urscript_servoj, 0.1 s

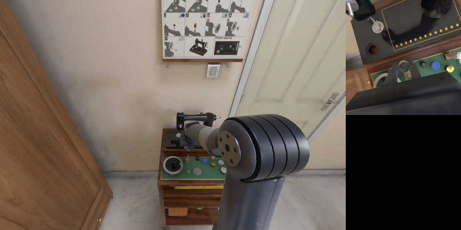R joints -9 22 98 -7 37 15, 530 57 102, 40 -2 -92, -3 -100 1, 30. Torso joints 356. Base. Head 0 32. Camera 30 154 644, 85 0 -53, 0 -100 0
servoj([-0.1569, 0.3839, 1.7073, -0.1270, 0.6520, 0.2687])
rq_move(184)
set_torso([0.356])
set_base([0.000, 0.000, 0.0000])
set_head([0.0012, 0.5582])

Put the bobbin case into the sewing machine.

servoj([-0.2281, 0.4772, 1.5701, -0.1442, 0.6984, 0.3305])
rq_move(196)
set_base([0.000, 0.000, 0.0001])
